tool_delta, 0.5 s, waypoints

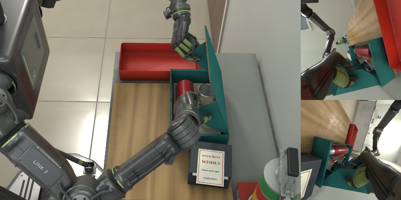R 152 913 705, 71 55 44, -58 10 81, 12, tips 15 22 124, 23 49 125, 6 49 123, -10 40 60, -21 40 55. L 153 913 930, 70 53 -48, 63 -14 76, 11, tips 16 -23 125, 24 -49 125, 6 -49 123, -10 -40 61, -21 -40 55. Camera 1086, 0 77 63, 100 0 0

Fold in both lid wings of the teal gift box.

R537516503500473500489t501518496i498493497m500498499r499501497l500501497 L538483502496464519489t500480495i498507497m499502499r500499497l500499497
